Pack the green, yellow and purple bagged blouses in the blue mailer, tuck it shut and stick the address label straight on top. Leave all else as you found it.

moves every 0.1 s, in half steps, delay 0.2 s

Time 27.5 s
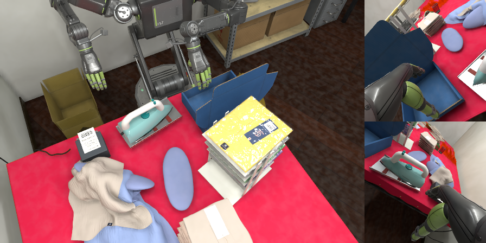C560 R402781470501600500541500409096t515488623i521606624m504606625r487607622l472604602e350728555 L512777464500600500458500591096t515512623i521394624m504394625r487393622l472396602e560745536

R502498502 L502498502
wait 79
E508499
E530497
E562494
E596491
E621488
E632487
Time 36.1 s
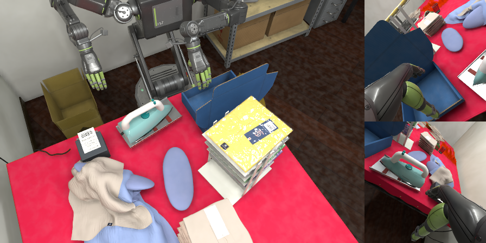C560 R402781470501600500541500409096t515488623i521606624m504606625r487607622l472604602e350728555 L512777464500600500458500591096t515512623i521394624m504394625r487393622l472396602e560745536

E629487
E610489
E578492
hold
hold
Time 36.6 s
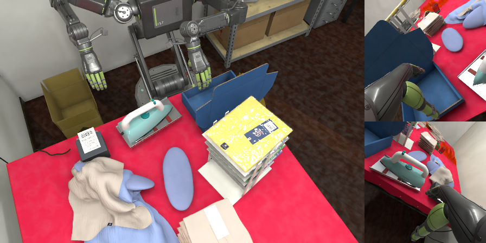C560 R402781470501600500541500409096t515488623i521606624m504606625r487607622l472604602e350728555 L512777464500600500458500591096t515512623i521394624m504394625r487393622l472396602e560745536

hold
hold
hold
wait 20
L515498510496498505500t500489501i500511501m500512500r500512500l500509504
L532496522489496510500
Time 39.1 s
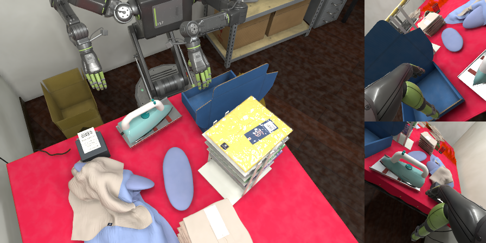C560 R402781470501600500541500409096t515488623i521606624m504606625r487607622l472604602e350728555 L512777464500600500458500591096t515512623i521394624m504394625r487393622l472396602e560745536

L561494538485492519500t500487501i500513500m500512500r500511500
L582494552480490526500t500488500i500511500m500512500r500512500l501507503
L597496564477490533500t500488500i500512500m500512500r500512500l501514503
L603500570477488537500t500488500i500512500m500512500r500512500
L606502573479488541500t500497500i500502500m500501500r500506500l500507501
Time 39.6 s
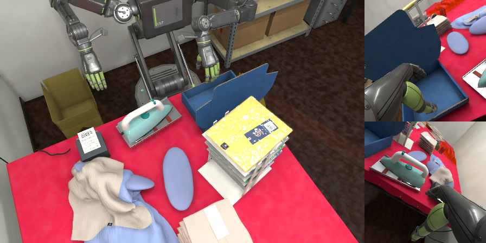C560 R402781470501600500541500409096t515488623i521606624m504606625r487607622l472604602e350728555 L523776471487598488453505588073t515497625i521410625m504409625r488408622l472405607e575750546

L605506574480490540500t501483498i500508499m500504499r500506500l500504500
L603510575483490541500t500497500i500504500m500505500
L604514576487490543500t500498500i500504500m500505500
L603518575489492544500t500496500i500503500m500501500
L602522573491492543500t500501500i500499500m500501500
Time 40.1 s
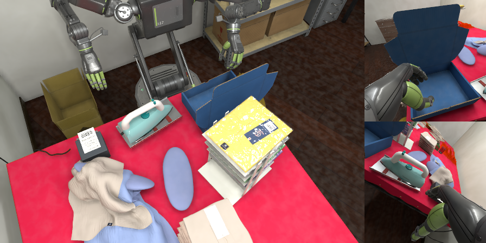C560 R402781470501600500541500409096t515488623i521606624m504606625r487607622l472604602e350729555 L550777489456583466443503582043t516480624i521423625m504420625r488421622l473420609e599765585

L601528571494492544500i500499500
L600532569497494545500
L598536566499494546500
L599542563502492546500
L596548558506492549500
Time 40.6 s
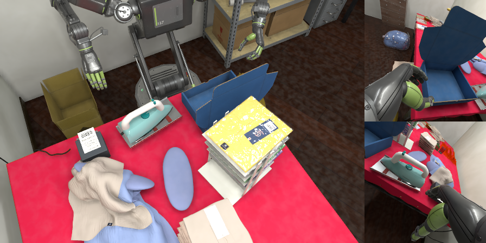C560 R402781471501600500541500409096t515488623i521606624m504606625r487607622l472604602e350729555 L576783509430557457439485578044t515482624i521423625m504423625r488422622l473420609e598766624

L594554554508492550500
L592560546513492550500
L592568537516490552500
L584574521522488554500
L575574505528484553500
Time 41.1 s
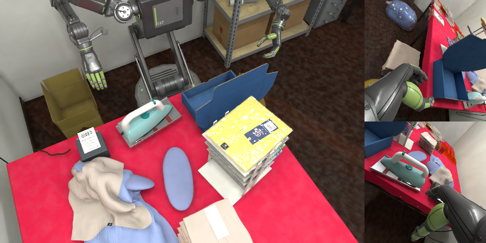C560 R402781471501600500541500409096t515488623i521606624m504606625r487607622l472604602e350728555 L602796525416524452446455571045t515483624i521423625m504423625r488422622l473420609e595764632

L560572482534482552500e515542426
L543564461538478550500
L520546435540476547500
L498532420543474543500
L478510403539472536500
